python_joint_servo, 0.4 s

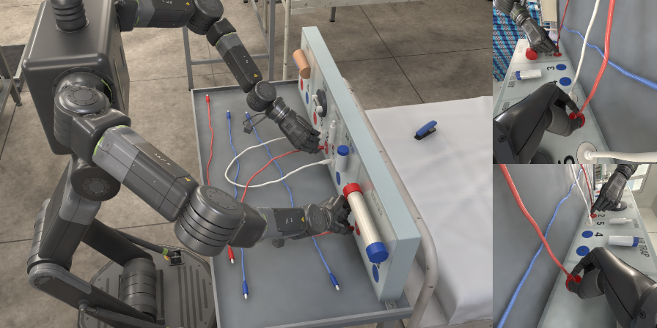R joints 75 49 -115 80 38 4 -15, 577 -252 55, 70 -10 -71, 14 99 0, 0, tips 13 36 124, 16 59 125, 6 44 65, -10 43 57, -21 42 52. L joints 70 29 -110 84 -9 -20 32, 573 58 56, 76 8 -65, -11 99 0, 1, tips 14 -35 124, 17 -57 125, 6 -45 63, -10 -43 56, -22 -42 51. Torso joints 378. Base. Camera 221 -1033 1064, 9 72 -69, 99 -14 -1
right.servo_j([1.305, 0.853, -2.006, 1.395, 0.670, 0.076, -0.258])
right.gripper.move(0.000)
right.move_thumb(0.013, 0.036, 0.124)
right.move_index(0.016, 0.059, 0.125)
right.move_middle(0.006, 0.044, 0.065)
right.move_ring(-0.010, 0.043, 0.057)
right.move_little(-0.021, 0.042, 0.052)
left.servo_j([1.226, 0.508, -1.923, 1.459, -0.155, -0.353, 0.557])
left.gripper.move(0.001)
left.move_thumb(0.014, -0.035, 0.124)
left.move_index(0.017, -0.057, 0.125)
left.move_middle(0.006, -0.045, 0.063)
left.move_ring(-0.010, -0.043, 0.056)
left.move_little(-0.022, -0.042, 0.051)
torso.move(0.378)
base.move(0.000, 0.000, 0.000)

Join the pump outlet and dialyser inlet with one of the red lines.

right.servo_j([1.320, 0.837, -2.028, 1.374, 0.673, 0.088, -0.244])
right.move_thumb(0.016, 0.045, 0.122)
right.move_index(0.017, 0.049, 0.122)
right.move_middle(0.007, 0.044, 0.065)
right.move_ring(-0.011, 0.043, 0.057)
left.servo_j([1.226, 0.505, -1.921, 1.449, -0.156, -0.349, 0.557])
left.gripper.move(0.000)
left.move_thumb(0.015, -0.049, 0.119)
left.move_index(0.018, -0.044, 0.121)
left.move_ring(-0.011, -0.043, 0.057)
left.move_little(-0.021, -0.042, 0.051)
